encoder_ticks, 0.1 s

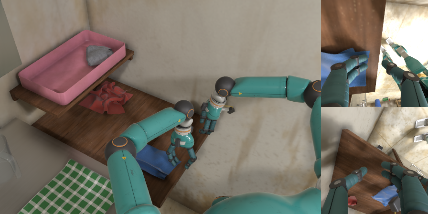R joints 111 55 -96 87 -79 59 65, 589 -122 909, 18 17 -97, -97 22 -14, 32, tips 0 -25 145, 12 24 147, -12 23 147. L joints 97 26 -76 70 -85 93 -74, 482 5 843, -24 6 -97, -73 -67 14, 31, tips 0 25 146, 12 -24 147, -12 -23 147. Torso joints 443. Base. Camera -221 311 1848, 70 -22 -68, -28 -96 2
3312,2671,951,3035,1151,2718,2790,32,0,-25,145,12,24,147,-12,23,147,3156,2347,1186,2844,1077,3106,1204,31,0,25,146,12,-24,147,-12,-23,147,443,0,0,2048

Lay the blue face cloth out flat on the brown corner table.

3313,2671,952,3035,1151,2718,2790,32,0,-25,146,12,24,147,-12,24,147,3155,2341,1186,2860,1078,3103,1225,32,0,25,146,12,-24,147,-12,-23,146,443,0,0,2048
